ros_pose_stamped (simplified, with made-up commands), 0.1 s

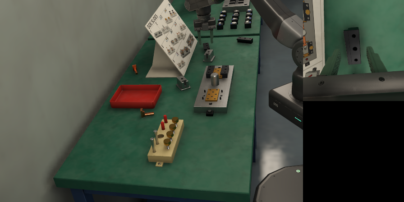R 136 -685 49, 0 0 -100, -91 42 0, 50. Base. Camera 1015 976 830, -26 -82 -51, -91 38 -15
pose: {position: {x: 0.1361, y: -0.6852, z: 0.0488}, orientation: {x: -0.540, y: 0.842, z: -0.001, w: 0.001}}
gripper: {position: 0.0497}
base: {forward: 0.0000, left: 0.0000, turn_left: 0.000}

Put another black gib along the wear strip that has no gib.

pose: {position: {x: 0.1370, y: -0.6861, z: 0.0354}, orientation: {x: -0.540, y: 0.842, z: -0.001, w: 0.001}}
